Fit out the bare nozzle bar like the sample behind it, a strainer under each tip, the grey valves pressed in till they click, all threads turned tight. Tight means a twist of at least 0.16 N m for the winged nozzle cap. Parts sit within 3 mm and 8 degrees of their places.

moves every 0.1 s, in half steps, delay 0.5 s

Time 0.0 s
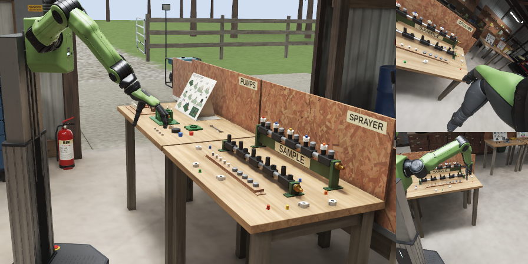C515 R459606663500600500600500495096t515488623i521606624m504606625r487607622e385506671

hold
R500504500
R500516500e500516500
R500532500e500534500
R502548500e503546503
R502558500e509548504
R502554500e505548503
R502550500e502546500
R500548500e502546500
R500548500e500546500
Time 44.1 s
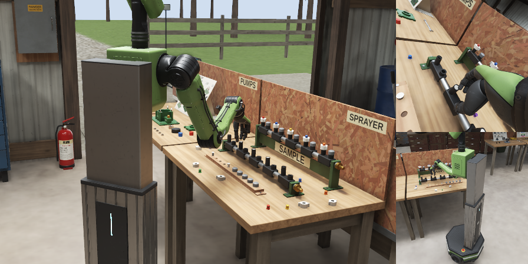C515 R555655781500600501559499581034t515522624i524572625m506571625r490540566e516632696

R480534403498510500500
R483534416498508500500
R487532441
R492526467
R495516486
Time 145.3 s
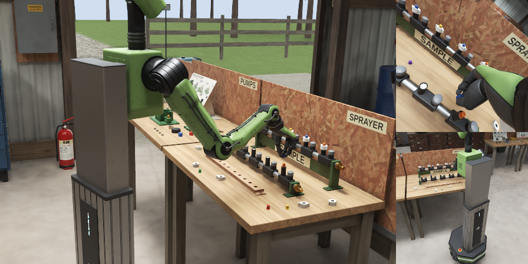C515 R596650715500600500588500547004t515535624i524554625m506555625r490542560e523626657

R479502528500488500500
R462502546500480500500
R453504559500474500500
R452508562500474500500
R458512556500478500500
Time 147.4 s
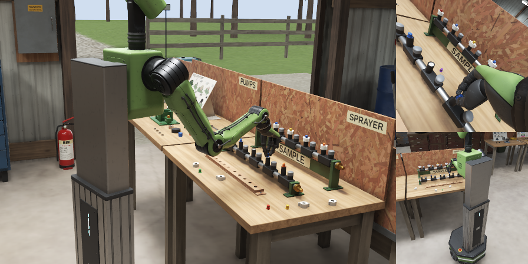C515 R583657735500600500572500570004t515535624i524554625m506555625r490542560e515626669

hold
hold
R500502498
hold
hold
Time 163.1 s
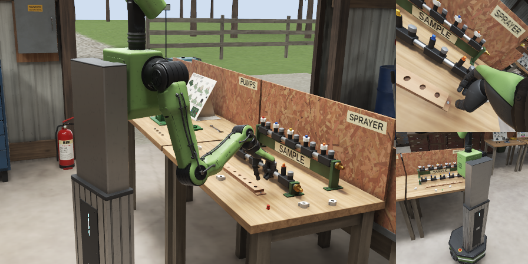C515 R570666678500600500596500528019t515530625i524564625m507564626r490540566e499638618

R502524443498518501500
R502520467
R501512486500502500500
hold
hold
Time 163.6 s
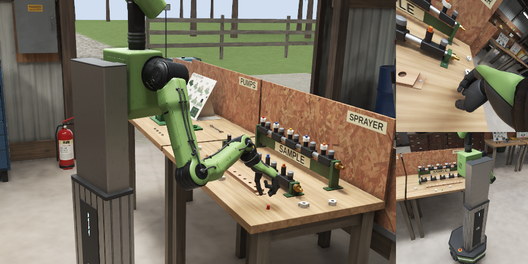C515 R570672654500600501600500499019t515530625i524564625m507564626r490540566e500630595

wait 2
R505506505500498500500
R510512509500496500500
R509520506500494500500
R505524503500494500500
R500520500500494500500
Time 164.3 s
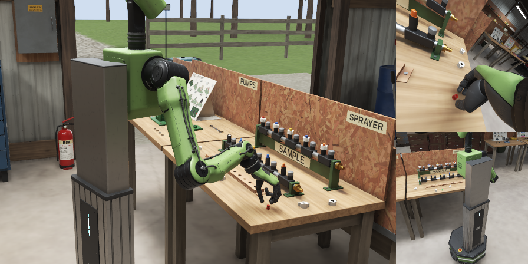C515 R571675649500600500600500495019t515530625i524564625m507564626r490540566e500628591

R500514500
R500508500500498500500
hold
hold
Rt500505500i500496500m500495500
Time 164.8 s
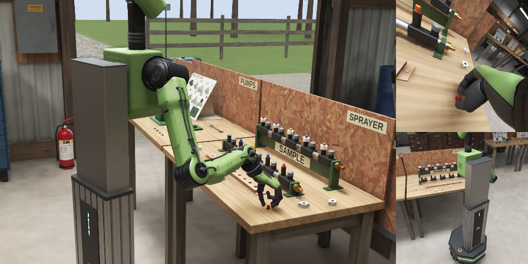C515 R572680651500600500600500500019t515530625i524564625m507564626r490540566e499629593

Rt500506500i500495500m500494500
Rt500506500i500495500m500494500
Rt500506500i500495500m500494500
Rt500506500i500495500m500494500
Rt500500499i500495500m500499499
Rt500500499i500494500
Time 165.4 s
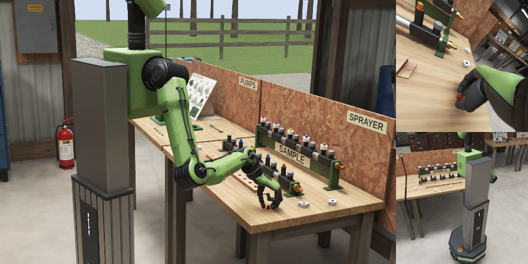C515 R572681651500600500600500501014t515532625i524562625m507561626r490540566e499630594

Rt500507498i500499499m499495498
Rt501512497i499499498m499493498r500501498
Rt501511498i499500499m500494499r500500497
Rt500508498r500500497
Ri499497499r500500497
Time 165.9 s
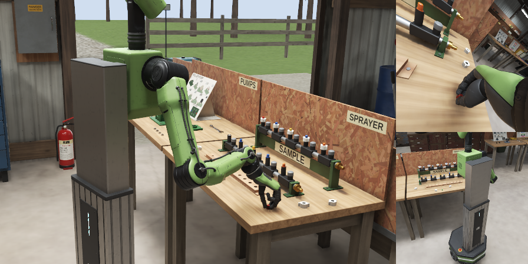C515 R572681651500600500600500501006t515535625i524555626m507557626r490540566e499630594

hold
hold
R500482500500504500500t500508498m499494497r500501499
R500466500500510500500t500509498m499493497r500501499
R500460500500512500500r500501498
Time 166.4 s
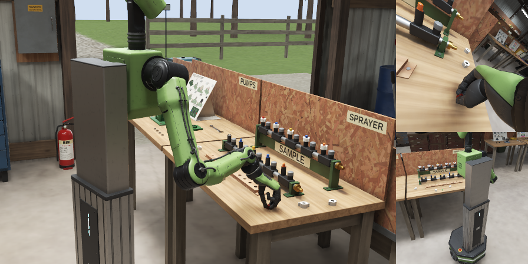C515 R572681651500600500600500501004t515538625i524556626m507557627r490540563e499630594

R500466500500512500500
R500478500
Rt499507498m500494497
hold
Rr500500501
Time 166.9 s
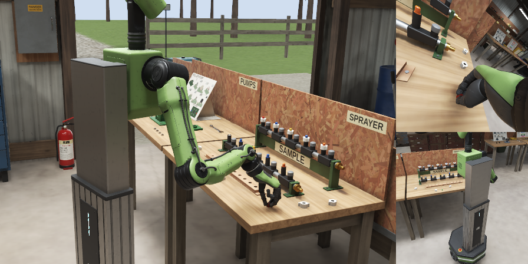C515 R572676651500600500600500496003t515538625i523555625m506557627r490541560e500629593

hold
B500500505
B501500514
B502500526
B504500537
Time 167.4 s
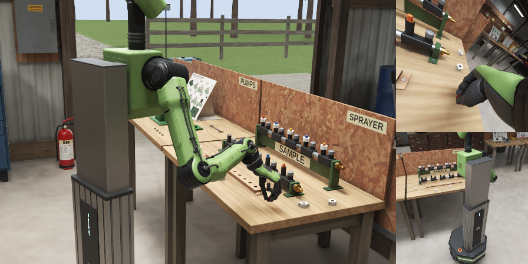C515 R572673650500600500600500492003t515538625i523556625m507557627r490542559e501628593

R501500504 B504500547
B505500556
B505500564
B506500570
R500500502 B506500575
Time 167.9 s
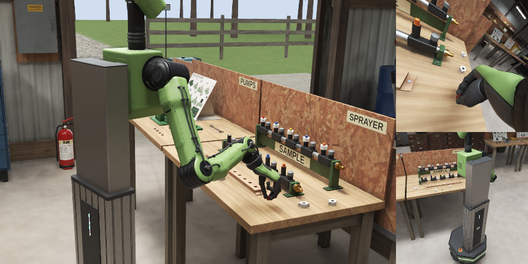C515 R573673657500600500600500497003t515538625i523556625m507557627r490542560e506628598

B507500579
B507501582
B507501583
B507501583
B507500580
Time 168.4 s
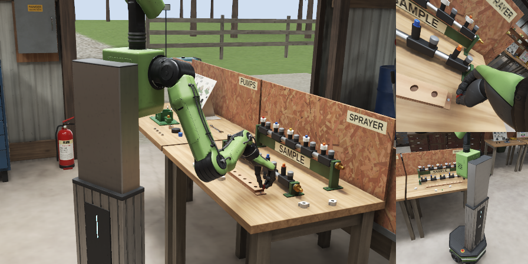C515 R571673689500600500598500520003t515538625i523556625m507557627r490542560e519629618

B507500576
B506500572
B506500566
Rt498507498i500498500 B505500558
B504500548
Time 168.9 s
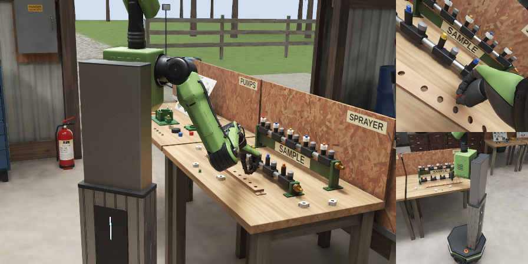C515 R557673730500600500588500548003t515538625i523556625m507557627r490542560e529629646

B503500539
B503500529
R500500498 B502500518
R500500498 B501500508
hold
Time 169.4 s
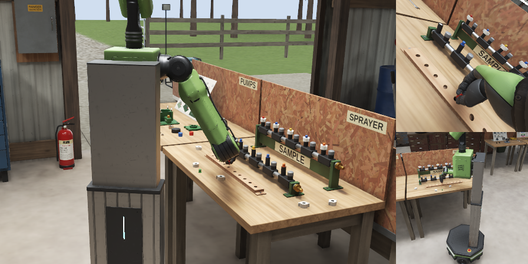C515 R537673758500600500574500567004t515538625i524556626m507557627r490542560e530629669

Rt499508497
R500500498m499493497r500500499
R500500500
Ri499497499
hold
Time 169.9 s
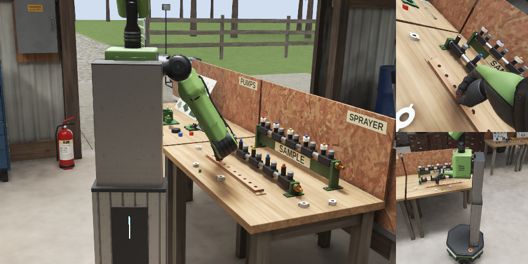C515 R530673766500600500569500573003t515538625i524555626m507557627r490542560e530629675

hold
R504490515500506500500m500493497
R510478535500510500500
R516468563498514500500
R523464584498514500500
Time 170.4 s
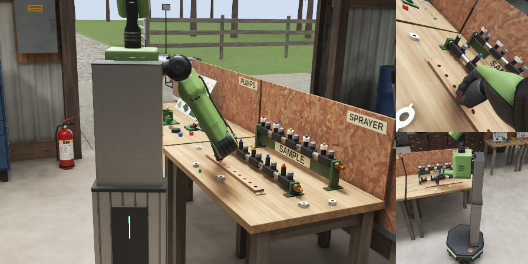C515 R530673766500600500569500573003t514538625i524555626m506557627r490542559e530629675

R526460597500510500500
R527460599
R529458600
R532458598
R530460598500496500500
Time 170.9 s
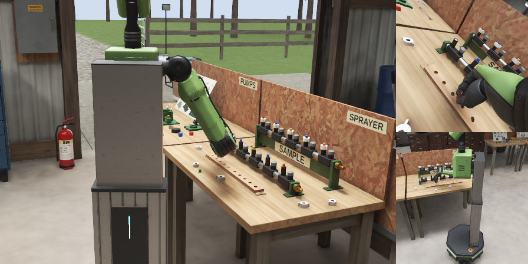C515 R532668775500600500574500567003t514538625i524555626m506557627r490542559e527630689

R530464598502492499500
R527470591502490499500
R524482580502490499500
R517498558500490500500
R511512531
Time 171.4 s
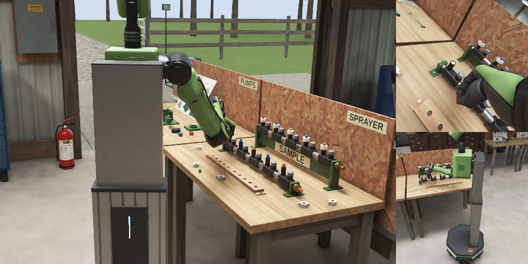C515 R540658801500600499576501565003t514538625i524555626m506557627r490542559e523626716

R505512512502496499500
hold
hold
hold
hold
